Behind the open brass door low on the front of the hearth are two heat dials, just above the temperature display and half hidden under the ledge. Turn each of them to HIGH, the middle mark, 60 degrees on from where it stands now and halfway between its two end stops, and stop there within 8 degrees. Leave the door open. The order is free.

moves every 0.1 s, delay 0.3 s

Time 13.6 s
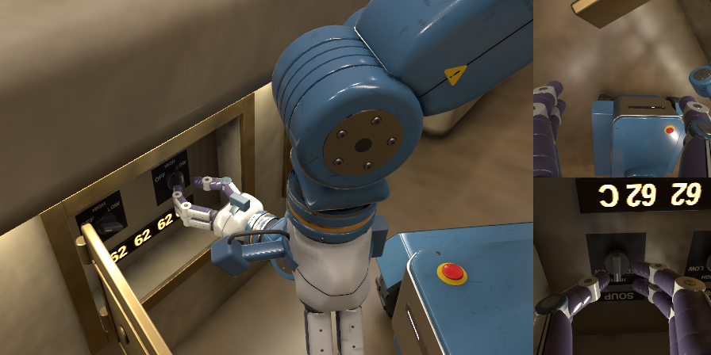C539 R464636413420501560440505420028t500476646i512521647m488521647e535558387 L509591314502600507488494599126t500575645i512426647m488426647e578488319

R486497477513492489500
R484497478514492488500
R482497478514493488500
R481497478514495488500
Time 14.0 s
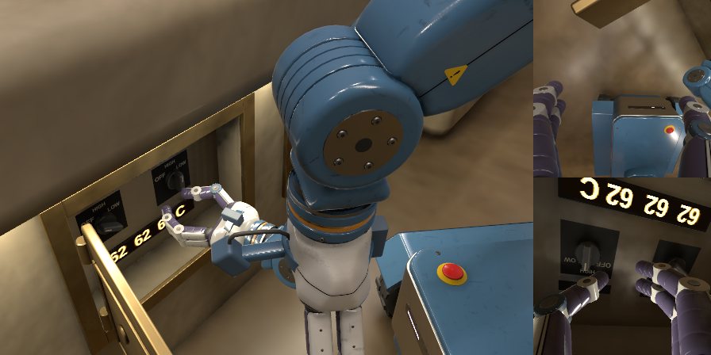C539 R460636402414503551452528417030t500475646i512523647m488523647e537557383 L509591314502600507488494599126t500575645i512426647m488426647e578488319

R479498479515496487500
R478498481514497487500
R477498486513499488500
R478499491511500490500t500505500i500495500m500494500
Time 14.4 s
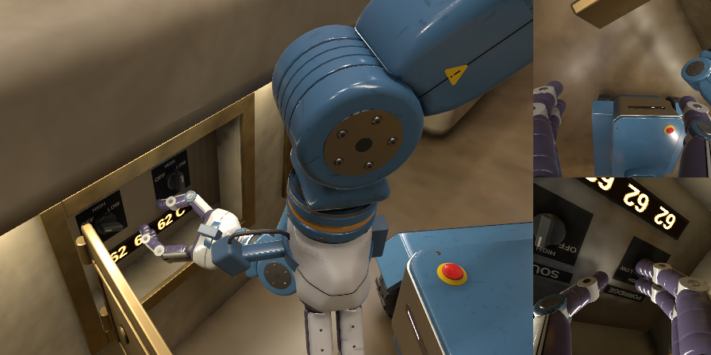C539 R453635394411507545464549421030t500475646i512523647m488523647e538557382 L509591314502600507488494599126t500575645i512426647m488426647e578488319

R480500499507501493500
R485500505t500505500i500495500m500494500
R490499507t500505500i500494500m500494500
R495499505t500505500i500495500m500494500
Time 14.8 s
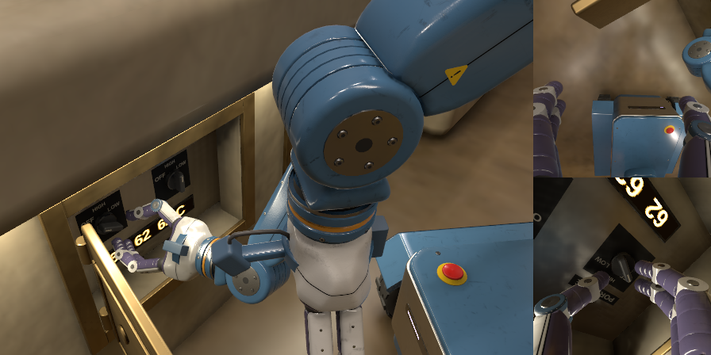C539 R442635387412513546475570433026t500478646i512521647m488520647e538560382 L509591314502600507488493599126t500575645i512426647m488426647e578488319

R498498503t500505500i500494500m500499500
Rt500505500i500494500
R502498501t500505500i500494500m500499499
Rt500505500i500494500
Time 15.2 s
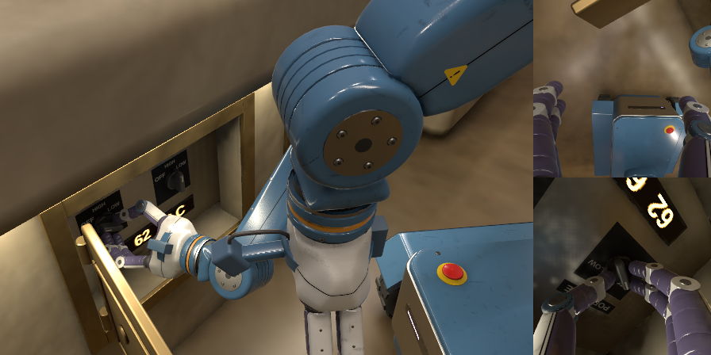C539 R438636389413514547476571434014t500484646i512515647m488516648e537564385 L509591314502600507488493599126t500575645i512426647m488426647e578488319

Rt500505500i500499499
Rt500506497i500493497m500493498
Rt500518490i500483492m500482493
Rt500528481i500474486m500473487
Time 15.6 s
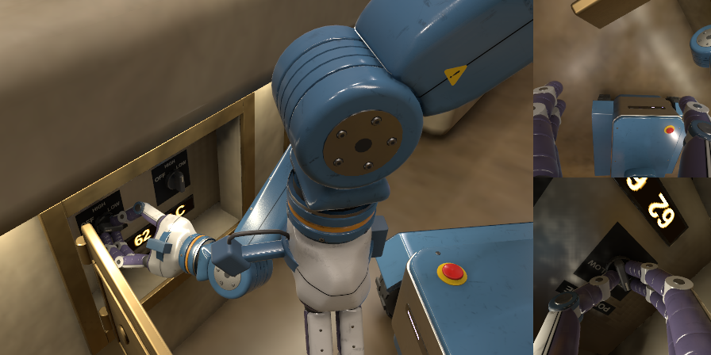C539 R438636389413514547476571434008t500489646i512511648m488517647e537564385 L509591314502600507488493599126t500575645i512426647m488426647e578488319

Rt500530479i500472485m500472486
Rt500530480
R503498500499500501500i500472485
R503498500496500503500t500529481
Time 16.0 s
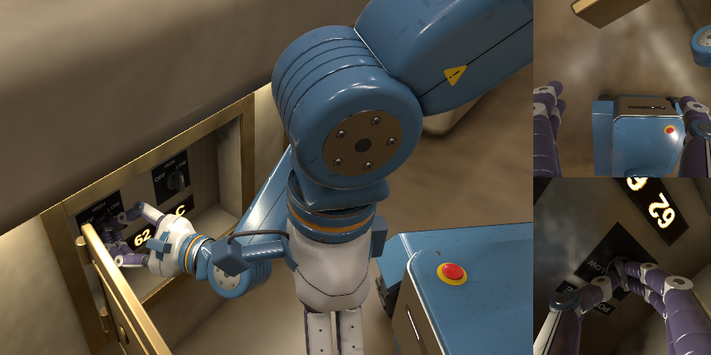C539 R438636389413514547476571434004t500491645i512510647m488515647e537564385 L509591314502600507488494599126t500575645i512426647m488426647e578488319

R502498500493500506500
R502499501490500509500
R502499501486500512500
R502499501485500513500
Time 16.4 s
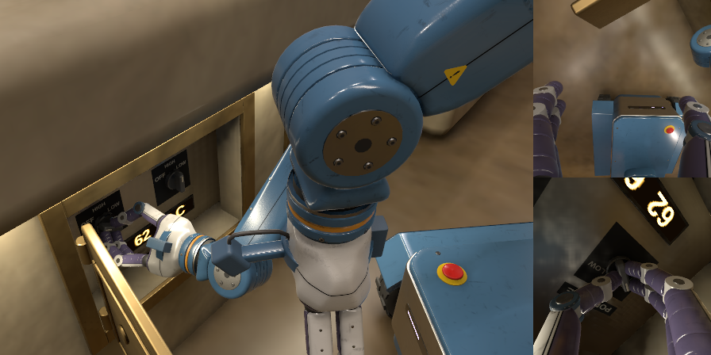C539 R437636390412513546474568431004t500492644i512510647m488515647e537565385 L509591314502600507488494599126t500575645i512426647m488426647e578488319

R502499501484500513500
R502498501485499512500
R502498501485499512500
R502498501485500513500
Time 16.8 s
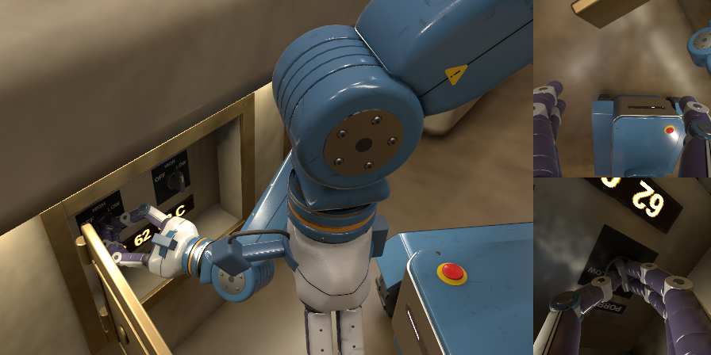C539 R438636390411508545464549420003t500492644i512510647m488515646e537567386 L509591314502600507488494599126t500575645i512426647m488426647e578488319

R502498501485500513500
R502498501485500513500
R502498501485500513500
R502498501485500513500
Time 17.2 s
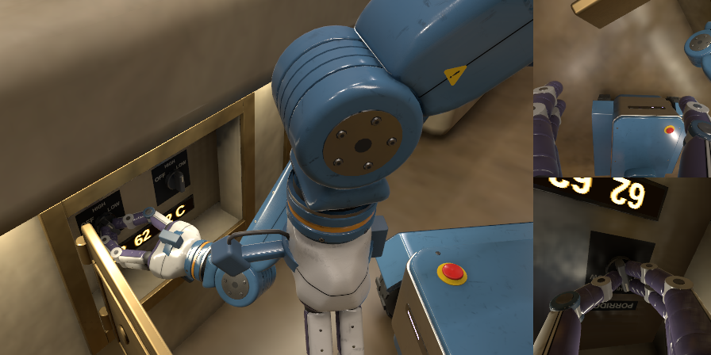C539 R438637390410503543459527413003t500492644i512510647m488515646e537570387 L509591314502600507488494599126t500575645i512426647m488426647e578488319

R502498501485500512500
R502497501487500510500
R503497501491500508500
R503497501495500505500
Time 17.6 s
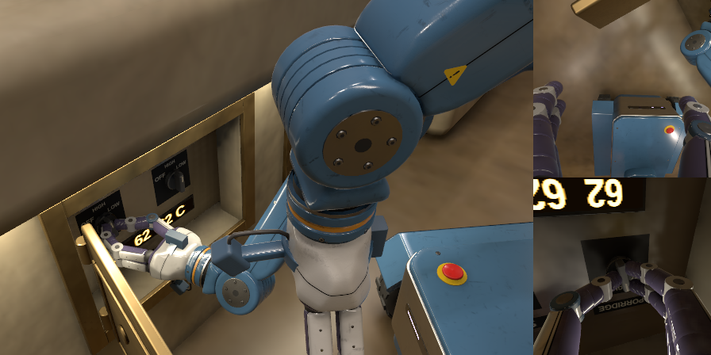C539 R438637390410496543457500410003t500492644i512510647m488515646e538576388 L509591314502600507488494599126t500575645i512426647m488426647e578488319

hold
hold
hold
hold
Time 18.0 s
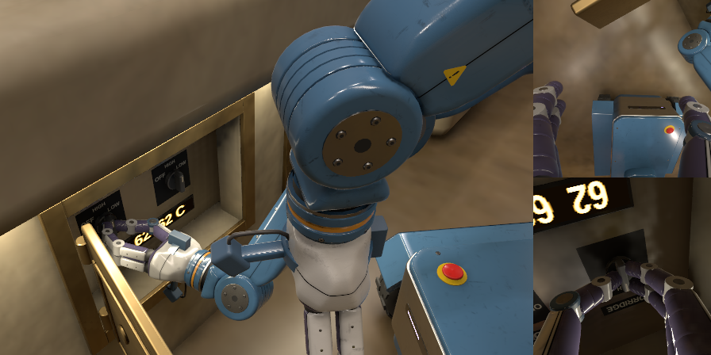C539 R438637390411492545457482411003t500492644i512510647m488515646e539580388 L509591314502600507488494599126t500575645i512426647m488426647e578488319

R502496501
Ri500471484
hold
hold
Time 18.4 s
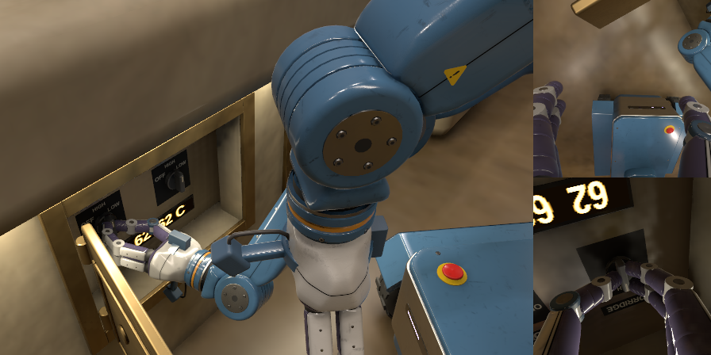C539 R438637390411492544457482411003t500492644i512510647m488515646e539580388 L509591314502600507488494599126t500575645i512426647m488426647e578488319

Rt500516492i500485493m500486495
R503496501t500501500i500499500m500499500
Rt500498500i500502500m500502500
R504496501t500500499i500501500m500501500
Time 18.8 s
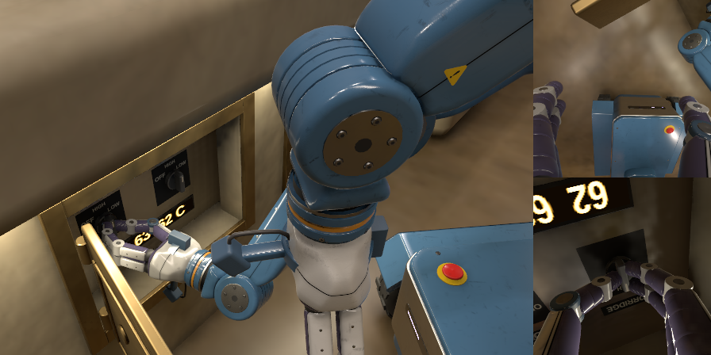C539 R438637390411492544457482411004t500492644i512510647m488515646e539580388 L509591314502600507488494599126t500575645i512426647m488426647e578488319

R505497500t500498499i500502499m500502499
R508498498t500495500i500505500m500504500
R513499495t500480500i500519499m500517499
R518500493t500476501i500522500m500520500
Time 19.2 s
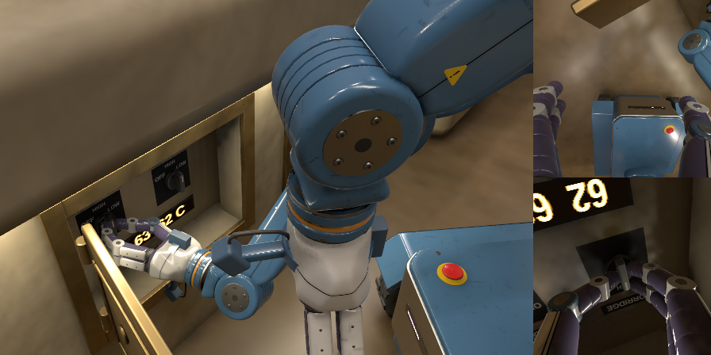C539 R438636390411492544458482411009t500489645i512513647m488517647e539580388 L509591314502600507488494599126t500575645i512426647m488426647e578488319

R524502492501498502500m500513500
R528504494502497505500i500508500
R531507495504495509500
R533508496506493512500
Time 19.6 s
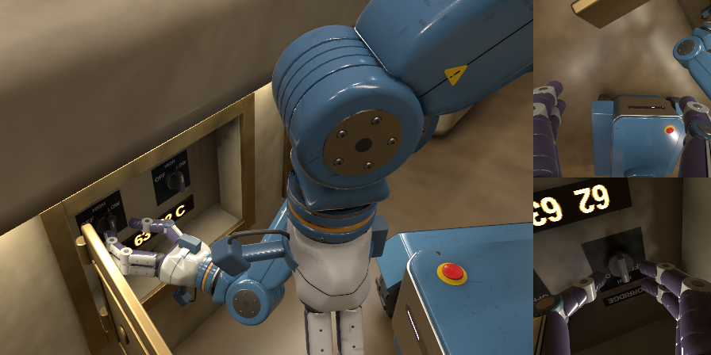C539 R442637388411492544458482411039t500473645i512527647m488530647e539577386 L509591314502600507488494599126t500575645i512426647m488426647e578488319

R535508495507492513500
R535505492506492513500
R531502489504493510500
R525498488503495508500
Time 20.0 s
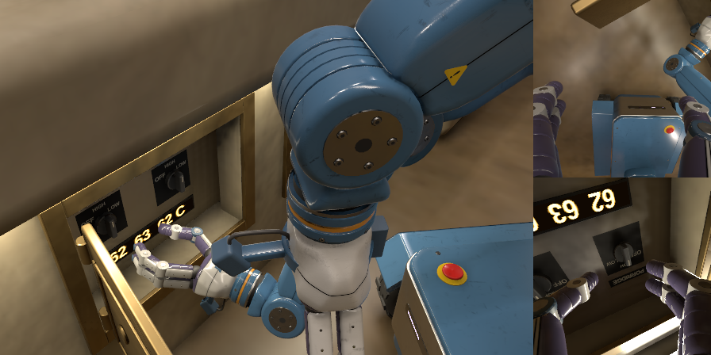C539 R455640385409477535468483407054t500464645i512535647m488535647e540580385 L509591314502600507488494599126t500575645i512426647m488426647e578488319

R515497491
R507498497501500502500
R502498500
hold
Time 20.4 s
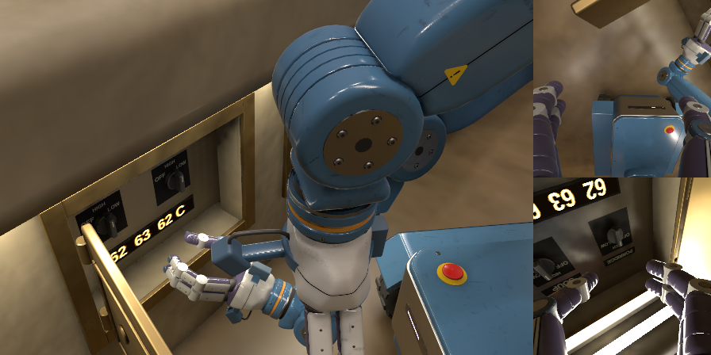C539 R466641381410464526479484404054t500464645i512535647m488535647e543586385 L509591314502600507488493599126t500575645i512426647m488426647e578488319

hold
hold
hold
hold
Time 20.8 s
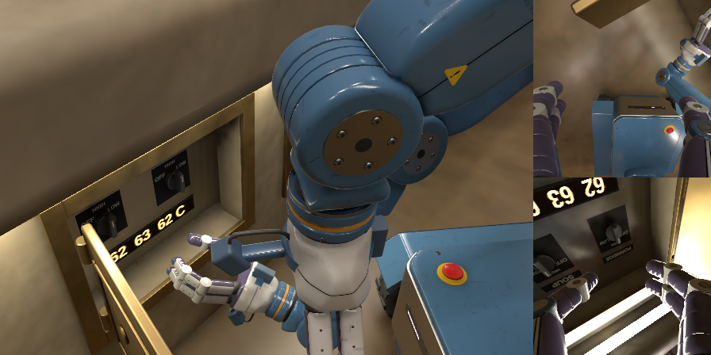C539 R467641380411463526478485404054t500464645i512535647m488535647e543586385 L509591314502600507488493599126t500575645i512426647m488426647e578488319

hold
hold
hold
hold
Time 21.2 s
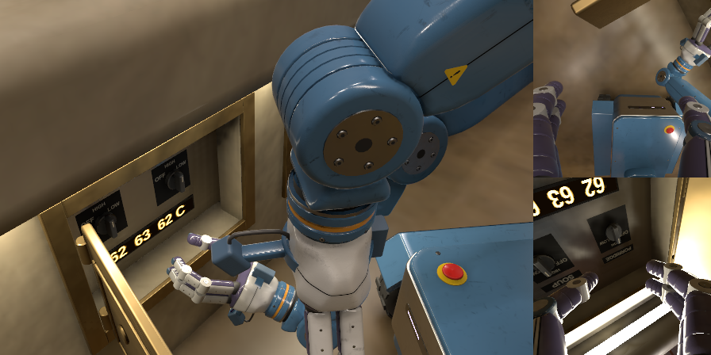C539 R467641380411463526478485404054t500464645i512535647m488535647e543587385 L509591314502600507488493599126t500575645i512426647m488426647e578488319

hold
hold
hold
hold
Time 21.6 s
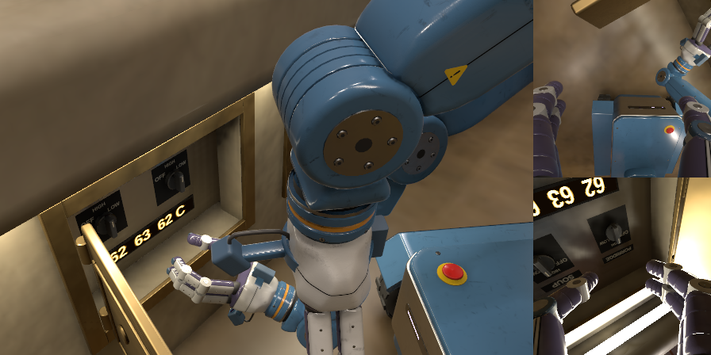C539 R467641380411463526478485404054t500464645i512535647m488535647e543587385 L509591314502600507488494599126t500575645i512426647m488426647e578488319

hold
hold
hold
hold
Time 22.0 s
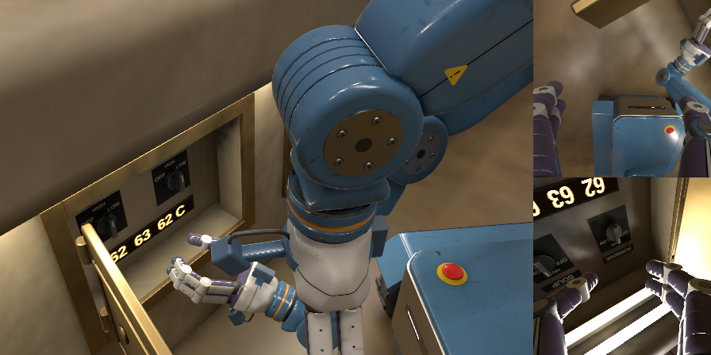C539 R467641380411463526478485404054t500464645i512535647m488535647e543587385 L509591314502600507488494599126t500575645i512426647m488426647e578488319

done
